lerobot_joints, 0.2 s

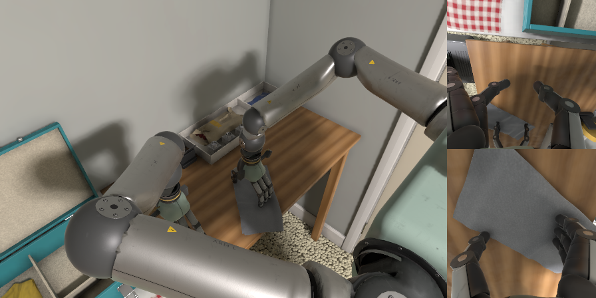R joints 100 13 -126 88 -56 10 -18, 549 -82 20, 0 0 -100, -100 -6 0, 112, tips 0 -66 144, 23 64 146, 0 64 146, -23 64 146. L joints 111 35 -123 100 -65 10 -27, 560 218 119, 6 -1 -100, 100 1 6, 39, tips 0 30 145, 23 -102 130, 0 -27 146, -23 -103 129. Torso joints 704. Base. Camera 96 459 886, 53 -49 -69, -70 -71 -3
{"right_j1.pos": 99.8, "right_j2.pos": 12.9, "right_j3.pos": -126.3, "right_j4.pos": 87.8, "right_j5.pos": -56.2, "right_j6.pos": 10.4, "right_j7.pos": -18.1, "right_grip.pos": 89, "right_thumb_x.pos": 0.0, "right_thumb_y.pos": -65.8, "right_thumb_z.pos": 144.5, "right_index_x.pos": 23.0, "right_index_y.pos": 64.2, "right_index_z.pos": 146.0, "right_middle_x.pos": 0.0, "right_middle_y.pos": 64.3, "right_middle_z.pos": 146.2, "right_ring_x.pos": -23.0, "right_ring_y.pos": 64.3, "right_ring_z.pos": 146.1, "left_j1.pos": 111.1, "left_j2.pos": 35.4, "left_j3.pos": -123.2, "left_j4.pos": 100.0, "left_j5.pos": -64.9, "left_j6.pos": 10.2, "left_j7.pos": -26.5, "left_grip.pos": 31, "left_thumb_x.pos": 0.0, "left_thumb_y.pos": 29.5, "left_thumb_z.pos": 144.8, "left_index_x.pos": 23.0, "left_index_y.pos": -102.3, "left_index_z.pos": 129.5, "left_middle_x.pos": 0.0, "left_middle_y.pos": -27.4, "left_middle_z.pos": 146.4, "left_ring_x.pos": -23.0, "left_ring_y.pos": -102.7, "left_ring_z.pos": 128.9, "t1.pos": 704.0, "forward.pos": 0.0, "left.pos": 0.0, "turn_left.pos": 0.0}

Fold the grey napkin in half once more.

{"right_j1.pos": 100.4, "right_j2.pos": 13.3, "right_j3.pos": -125.7, "right_j4.pos": 88.6, "right_j5.pos": -57.0, "right_j6.pos": 10.6, "right_j7.pos": -16.7, "right_grip.pos": 89, "right_thumb_x.pos": 0.0, "right_thumb_y.pos": -65.8, "right_thumb_z.pos": 144.4, "right_index_x.pos": 23.0, "right_index_y.pos": 64.1, "right_index_z.pos": 147.0, "right_middle_x.pos": 0.0, "right_middle_y.pos": 64.2, "right_middle_z.pos": 146.2, "right_ring_x.pos": -23.0, "right_ring_y.pos": 64.3, "right_ring_z.pos": 147.3, "left_j1.pos": 111.1, "left_j2.pos": 35.4, "left_j3.pos": -123.2, "left_j4.pos": 100.0, "left_j5.pos": -64.9, "left_j6.pos": 10.2, "left_j7.pos": -26.5, "left_grip.pos": 31, "left_thumb_x.pos": 0.0, "left_thumb_y.pos": 29.7, "left_thumb_z.pos": 144.8, "left_index_x.pos": 23.0, "left_index_y.pos": -102.1, "left_index_z.pos": 129.2, "left_middle_x.pos": 0.0, "left_middle_y.pos": -26.8, "left_middle_z.pos": 146.3, "left_ring_x.pos": -23.0, "left_ring_y.pos": -102.9, "left_ring_z.pos": 128.6, "t1.pos": 704.0, "forward.pos": 0.0, "left.pos": -0.2, "turn_left.pos": 0.0}
